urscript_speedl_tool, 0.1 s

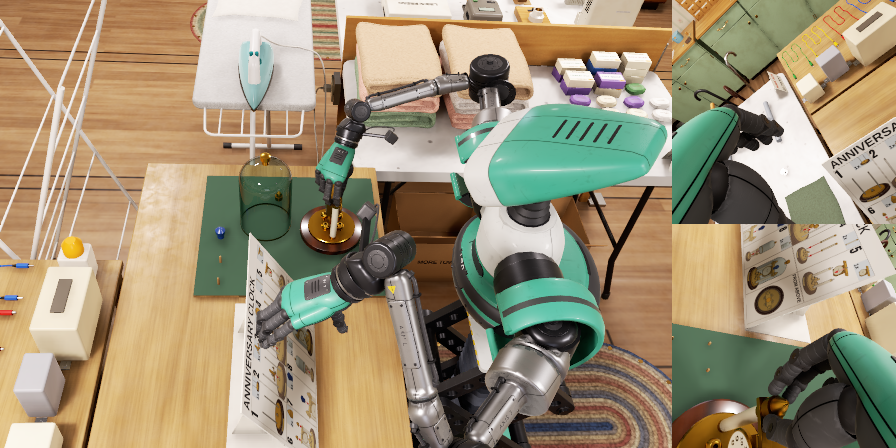R 87 1148 1151, -1 100 -1, -44 -1 -90, 16, tips 15 30 125, 23 61 126, 6 61 125, -10 40 66, -21 39 60. L 13 844 563, 0 100 0, 100 0 4, 96, tips 15 12 123, 21 -106 124, 4 -106 125, -13 -107 122, -28 -104 102. Base. Camera 1336, 5 73 68, 100 -7 0

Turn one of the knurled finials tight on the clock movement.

speedl(in_tool([0.000, -0.003, 0.001, 0.05, 0.00, 0.60]), a=5) # right
rq_move(222) # right
set_thumb([0.001, 0.026, -0.001]) # right
set_index([0.000, 0.000, 0.000]) # right
set_middle([0.000, 0.012, -0.002]) # right
set_ring([0.000, 0.000, 0.000]) # right
set_little([0.000, 0.000, 0.000]) # right
speedl(in_tool([0.000, 0.000, 0.000, 0.00, 0.00, 0.00]), a=5) # left
rq_move(0) # left
set_thumb([0.000, 0.000, 0.000]) # left
set_index([0.000, 0.000, 0.000]) # left
set_middle([0.000, 0.000, 0.000]) # left
set_ring([0.000, 0.000, 0.000]) # left
set_little([0.000, 0.000, 0.000]) # left
set_base([0.000, 0.000, 0.00])
